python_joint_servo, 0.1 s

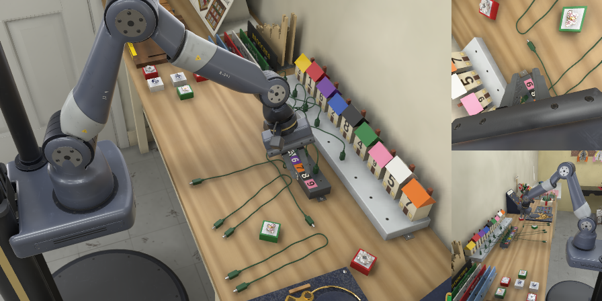R joints 15 34 87 -23 41 -76, 555 -194 982, 25 -34 -91, -92 19 -33, 22. Torso joints 511. Base. Camera 117 -913 1848, 24 68 -70, 94 -33 0
arm.servo_j([0.266, 0.600, 1.514, -0.404, 0.715, -1.318])
arm.gripper.move(0.022)
torso.move(0.511)
base.move(0.000, 0.000, 0.000)

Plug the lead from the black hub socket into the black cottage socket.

arm.servo_j([0.251, 0.646, 1.491, -0.473, 0.753, -1.393])
